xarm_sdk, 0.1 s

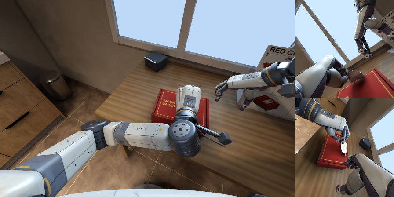R 416 -313 161, -8 -9 -99, 65 75 -12, 69, tips 15 5 125, 21 89 125, 4 89 125, -13 89 122, -27 90 109. L 446 -168 159, 67 -20 -72, -69 21 -70, 0, tips 16 -40 124, 22 -50 126, 4 -51 125, -12 -46 121, -27 -49 109. Base. Head 0 50. Camera 127 0 528, 64 0 -77, 0 -100 0
right.set_servo_cartesian([415.8, -312.7, 161.3, -173.2, 0.0, 139.1])
right.set_gripper_position(611)
right.move_thumb(15.1, 5.0, 124.5)
right.move_index(20.9, 88.9, 125.1)
right.move_middle(3.7, 89.3, 125.5)
right.move_ring(-12.8, 89.1, 121.5)
right.move_little(-27.0, 89.5, 109.1)
left.set_servo_cartesian([445.8, -168.2, 159.2, -135.9, 0.0, -107.0])
left.set_gripper_position(0)
left.move_thumb(16.1, -39.6, 124.0)
left.move_index(22.2, -50.0, 125.6)
left.move_middle(4.4, -51.4, 124.8)
left.move_ring(-11.9, -45.7, 120.5)
left.move_little(-27.4, -48.9, 109.3)
base.move(0.0, 0.0, 0.0)
head.move(0.0, 49.9)

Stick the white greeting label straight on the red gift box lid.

right.set_servo_cartesian([415.5, -312.7, 161.3, -173.2, 0.0, 139.1])
right.set_gripper_position(610)
right.move_thumb(15.1, 4.8, 124.5)
right.move_index(20.9, 89.0, 125.1)
right.move_middle(3.7, 89.6, 125.5)
right.move_ring(-12.8, 88.9, 121.5)
right.move_little(-27.4, 91.4, 108.9)
left.set_servo_cartesian([429.9, -163.7, 142.3, -136.0, 0.1, -107.0])
left.move_thumb(17.9, -54.0, 118.6)
left.move_index(20.3, -40.9, 121.8)
left.move_middle(4.7, -46.3, 122.2)
left.move_ring(-12.2, -46.3, 120.7)
base.move(-0.1, 0.2, 0.0)
